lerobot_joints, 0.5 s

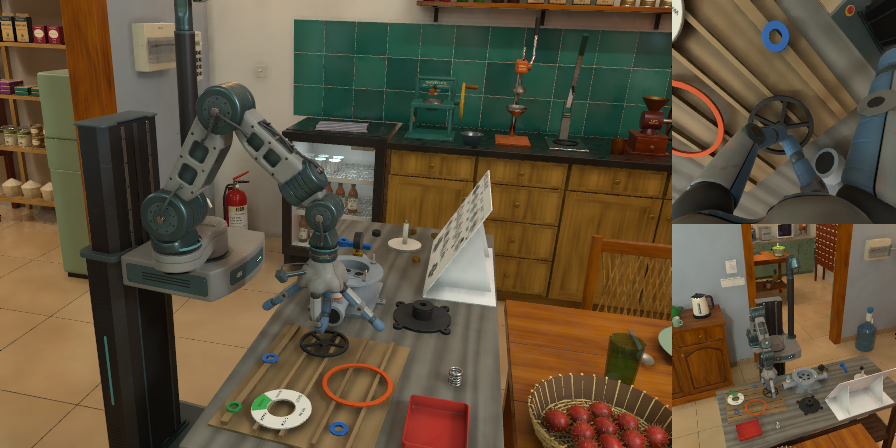R joints 75 -81 21 119 0 40 -86, 437 -127 65, 0 0 -100, -3 100 0, 0, tips 0 -7 158, 130 0 132, 0 10 159, -130 0 132. Torso joints 582. Base. Camera 816 -1187 705, -30 89 -34, 94 33 3
{"j1.pos": 75.4, "j2.pos": -81.3, "j3.pos": 21.2, "j4.pos": 119.4, "j5.pos": 0.2, "j6.pos": 39.6, "j7.pos": -85.9, "grip.pos": 0, "thumb_x.pos": 0.0, "thumb_y.pos": -7.2, "thumb_z.pos": 158.2, "index_x.pos": 129.9, "index_y.pos": 0.0, "index_z.pos": 132.0, "middle_x.pos": 0.0, "middle_y.pos": 9.7, "middle_z.pos": 158.5, "ring_x.pos": -130.0, "ring_y.pos": 0.0, "ring_z.pos": 131.9, "t1.pos": 582.0, "forward.pos": 0.0, "left.pos": 0.0, "turn_left.pos": 0.0}

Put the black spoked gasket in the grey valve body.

{"j1.pos": 75.4, "j2.pos": -81.4, "j3.pos": 21.1, "j4.pos": 119.5, "j5.pos": 0.2, "j6.pos": 39.6, "j7.pos": -85.9, "grip.pos": 17, "thumb_x.pos": 0.0, "thumb_y.pos": -23.3, "thumb_z.pos": 157.3, "index_x.pos": 123.9, "index_y.pos": 0.0, "index_z.pos": 138.0, "middle_x.pos": 0.0, "middle_y.pos": 23.6, "middle_z.pos": 157.5, "ring_x.pos": -124.6, "ring_y.pos": 0.0, "ring_z.pos": 138.4, "t1.pos": 581.9, "forward.pos": 0.0, "left.pos": 0.0, "turn_left.pos": 0.0}
